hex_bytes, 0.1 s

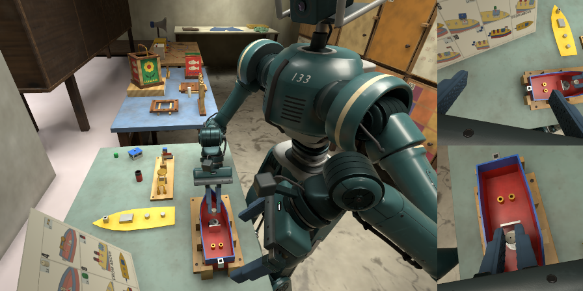R -2 541 494, 6 83 -56, -99 -1 -12, 14. L 50 371 263, -61 78 11, 18 0 98, 110. Base. Camera 1441, 1 54 84, 100 -2 0

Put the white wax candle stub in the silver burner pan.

7FA80780D8018007F8FFF800800800800800800000800800800
